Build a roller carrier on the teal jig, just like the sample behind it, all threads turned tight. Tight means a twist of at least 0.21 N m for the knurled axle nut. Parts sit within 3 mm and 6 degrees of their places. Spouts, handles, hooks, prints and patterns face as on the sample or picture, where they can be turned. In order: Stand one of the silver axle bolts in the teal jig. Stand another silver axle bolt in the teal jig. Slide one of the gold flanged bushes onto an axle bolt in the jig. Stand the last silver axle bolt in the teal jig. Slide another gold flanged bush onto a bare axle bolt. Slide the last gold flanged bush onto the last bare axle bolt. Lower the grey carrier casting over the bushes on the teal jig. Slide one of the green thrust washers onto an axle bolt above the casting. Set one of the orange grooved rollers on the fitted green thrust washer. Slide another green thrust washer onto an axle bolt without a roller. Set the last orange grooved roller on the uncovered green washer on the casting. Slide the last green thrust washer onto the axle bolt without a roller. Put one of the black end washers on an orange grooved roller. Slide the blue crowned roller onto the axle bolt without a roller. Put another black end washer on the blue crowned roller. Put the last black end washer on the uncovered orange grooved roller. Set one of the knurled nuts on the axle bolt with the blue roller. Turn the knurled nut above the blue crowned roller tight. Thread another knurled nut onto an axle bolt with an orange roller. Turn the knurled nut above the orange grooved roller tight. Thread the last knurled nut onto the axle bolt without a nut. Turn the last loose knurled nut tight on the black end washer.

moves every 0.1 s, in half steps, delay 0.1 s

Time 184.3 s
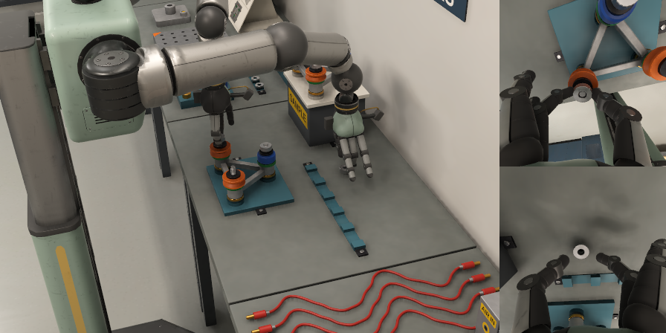C535 R549761631500600500526500404042t500470645i523601631m500529646r477600631e509654576 L467742637501600500481500402023t500521645i523422645m500480646r477422645e471630698

L498502501502608499500
L497504499502610499500t500490497m500514495
L497504499502608499500t500497499m500505499e503492493
L497502499501594502500t500501500m500500501
L498502501501520502500m500499500
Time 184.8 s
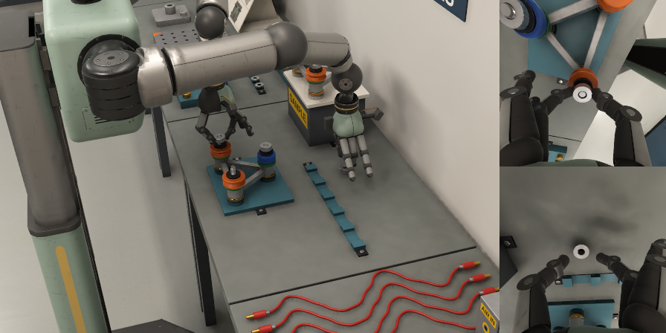C535 R549760631500600500526500404042t500470645i523601631m500529646r477600631e509654576 L467742637501600500407501463024t500521645i523422645m500480646r477422645e471627697

L498502501500438500500t500501500
L498500501499398498500t500501500m500499499
L497498499500390500500t500503500m500497500e498506508
L496498498498390501500t500505500i500492496m500496500r500492496
L498496497500388500500t500505500i500486492r500486492
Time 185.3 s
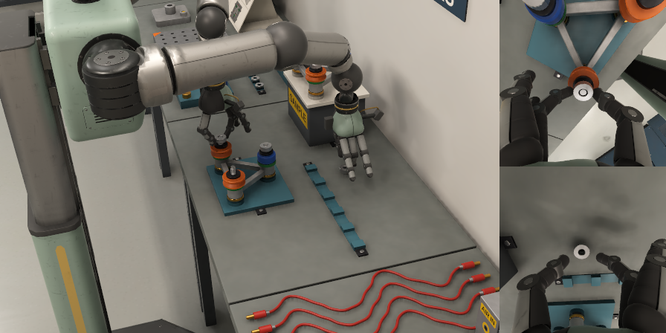C535 R549761631500600499526499404042t500470645i523601631m500529646r477600631e509654576 L467742637500600500433500426029t500524645i523422645m500477646r477422645e471629698

L497498499500390500500t500504500i500484491r500481488e499506506
L497498499500392500500t500501500i500485490m500499500r500487491
L496498498500390500500i500489491m500499500r500489492
L496498498500390500500i500495495r500493495e499508506
L498498497499392498500i500496497
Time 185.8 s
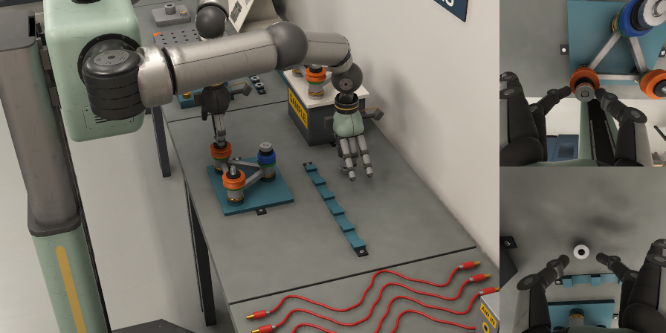C535 R549760631500600500526499404042t500470645i523601631m500529646r477600631e509654576 L467742637500600500530500405037t500529645i523403634m500474646r477402633e471631699

L498498497499390498500
L496498498498390501500r500498498e498508504
L498498497498390501500i500496496
L498498497500390500500i500496496
L498500497500390500500e501508502
